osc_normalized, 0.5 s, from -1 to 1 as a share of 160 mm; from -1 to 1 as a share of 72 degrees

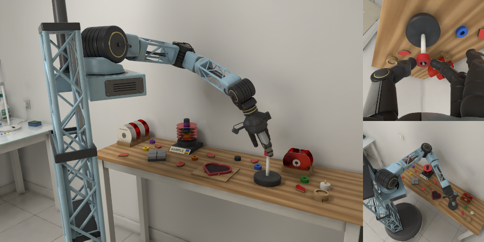R 654 -236 948, 39 -15 -91, 44 90 3, 30, tips 0 -28 175, 30 100 174, 0 26 178, -30 100 174. Camera -195 -1181 1403, 42 87 -25, 90 -44 -3

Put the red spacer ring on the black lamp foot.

[-0.003, 0.000, -0.433, 0.000, 0.000, 0.000, 0.80, 0.000, 0.000, 0.000, 0.000, 0.000, 0.000, 0.000, 0.000, 0.000, 0.000, 0.000, 0.000]
